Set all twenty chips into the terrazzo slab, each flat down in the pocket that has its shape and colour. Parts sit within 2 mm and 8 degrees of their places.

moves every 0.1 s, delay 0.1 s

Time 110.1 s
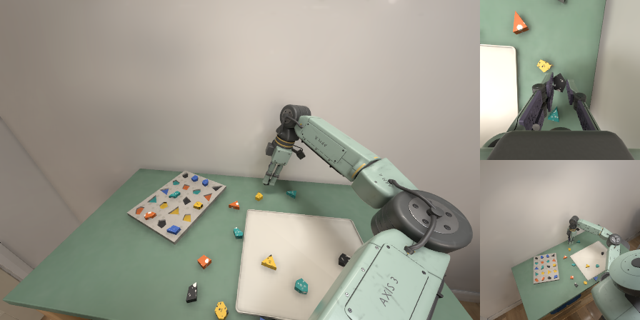C533 R530602376477597502503499600023e577561293

R470500487500480500500
R470500487500481500500
R471500487500481500500
R471500487500481500500
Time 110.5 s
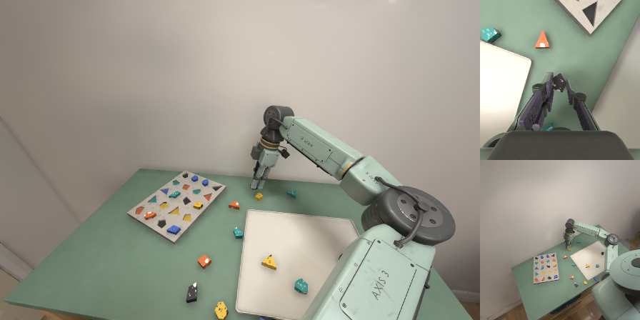C533 R517602371477597495475499597023e574562297

R471500488500481500500
R470500487499481501500
R470500487499481501500
R471500488500481500500e488504513
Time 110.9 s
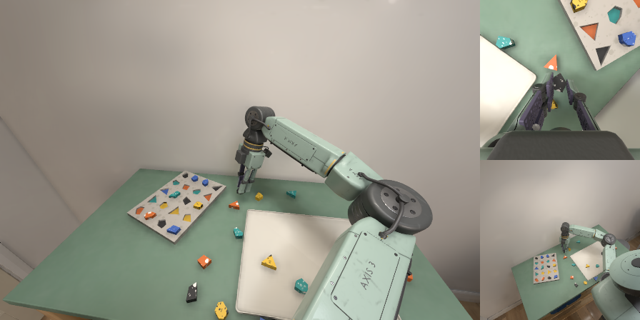C533 R504602365479597488448499585023e570562302

R471500487500481500500e486505515
R471500487500481501500e486497512
R471500488500481501500e485487509
R471500488500481500500e483489511
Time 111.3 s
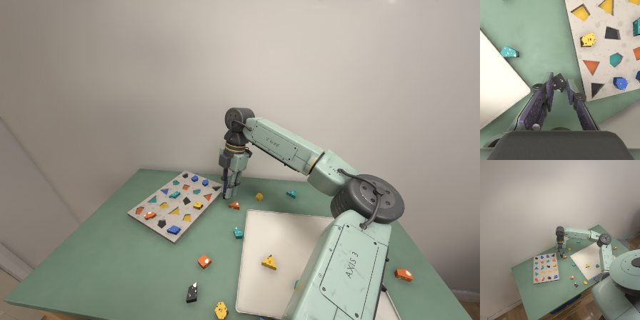C533 R491602359483597483426499567023e564563307

R471500487500481500500
R471500487500481501500
R471500488500481501500
R471500488500481500500
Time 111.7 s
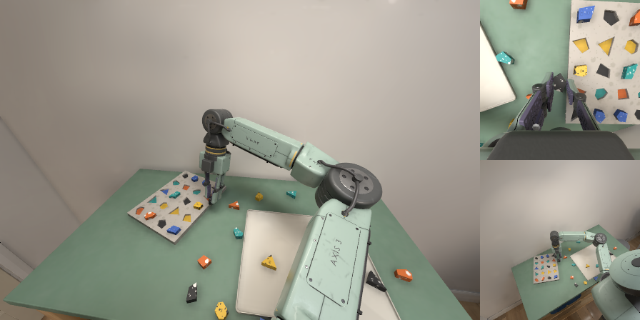C533 R479602354488597479410498543023e556560313

R471500488500481500500e478492511
R471500487500481501500e476485509
R472499487500482501500
R472500488500482500500
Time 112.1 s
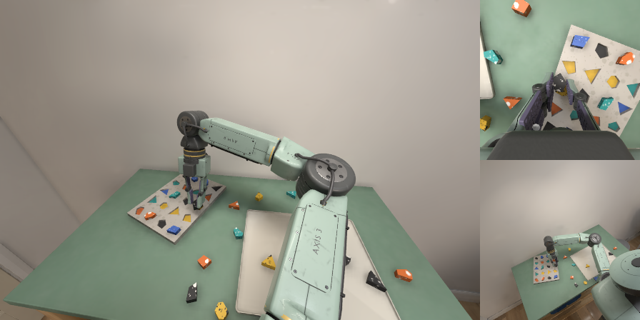C533 R466602348494597476401498515023e546557318

R471500488500481500500
R471500488500481501500
R471500488500481501500
R472503488500481500500
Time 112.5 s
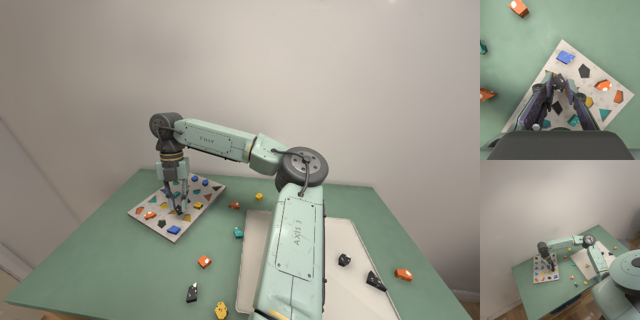C533 R453602343501597475401497486023e535556323

R474507489500482500500
R479511491500485501500e478498505
R486513494500489501500e487493501
R492510496501494501500e493495500
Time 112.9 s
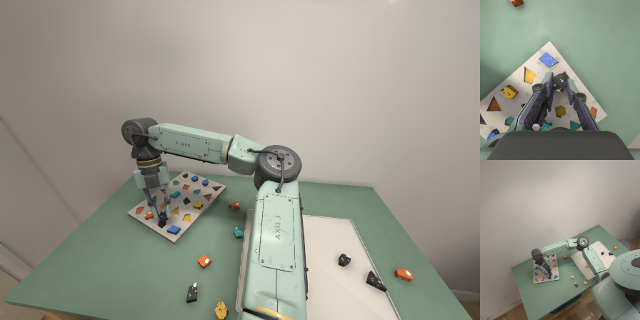C533 R442605338507597476408497461023e523557326

R497506498
R500503500500500500500
hold
hold
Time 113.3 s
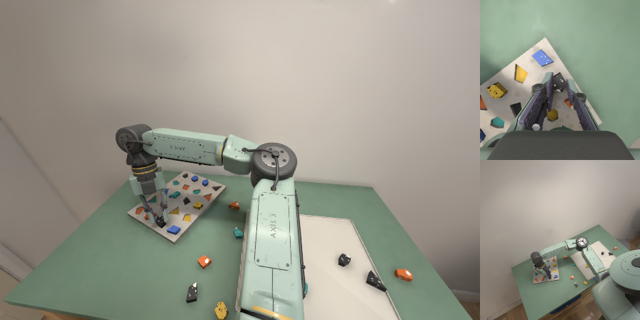C533 R440608337508597477410497456023e522556326

hold
R500501500
R500502500500499500500
R501504500
R501504500
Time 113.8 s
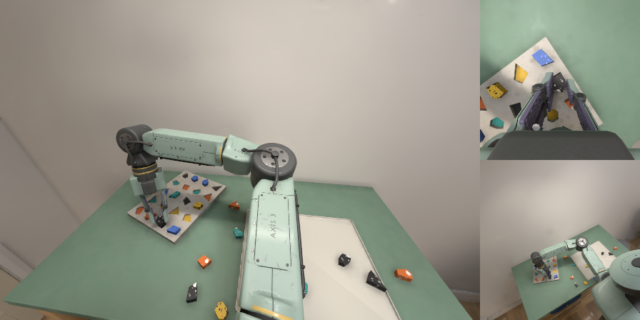C533 R440608337508597477411497455023e522556326

R500504500
R499504500
R500504500
hold
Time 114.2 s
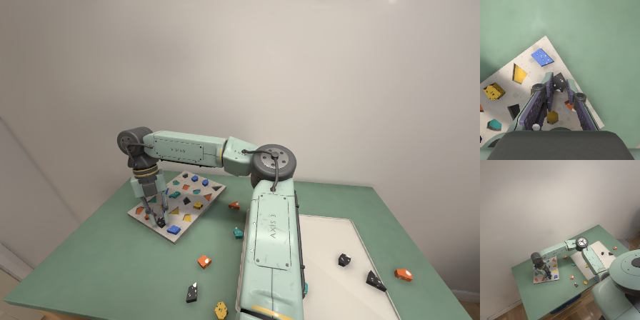C533 R440610337509597477411497455023e522557326

hold
hold
R500501500500500500514
R500500500500500500507
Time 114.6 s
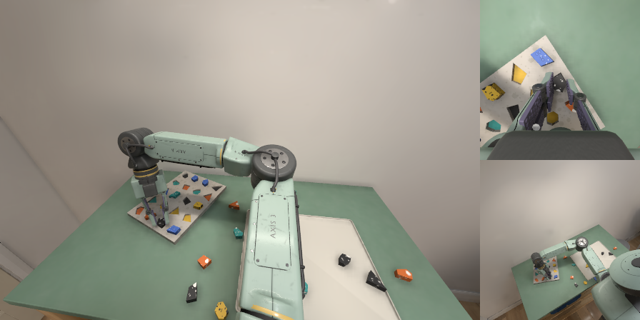C533 R440611337508597477411497455023e522557326

hold
hold
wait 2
R500495500
R500490500
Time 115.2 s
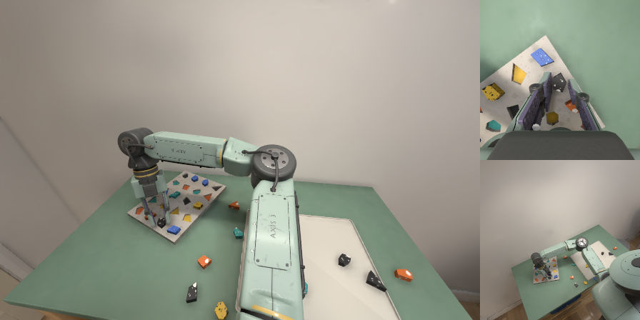C533 R440611337508597477411497455030e522557326

R504489500501499500500
R510490499501498500509
R522493497502496501500
R533495495504494502500
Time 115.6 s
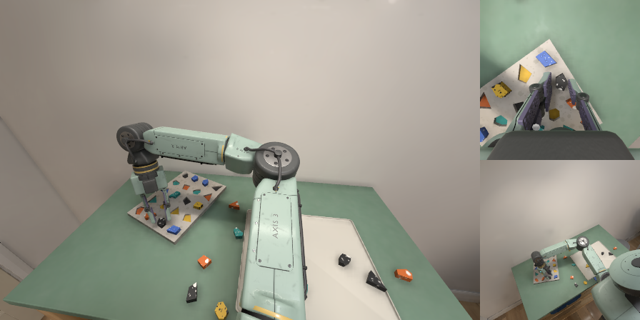C533 R442606337509597478411497454031e524555325

R544497493505493502500
R550499492504492502500
R553500492504492502500
R552500493505492502500
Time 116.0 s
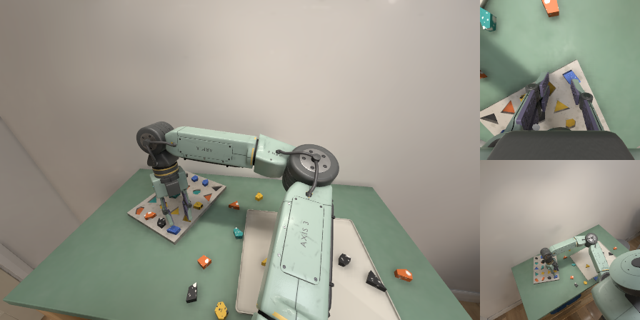C533 R460605334507599486417498445039e543554319

R551500492504492502500
R552501492504492503500
R552503493504492503500e547502456
R548505493504492503500e541502455
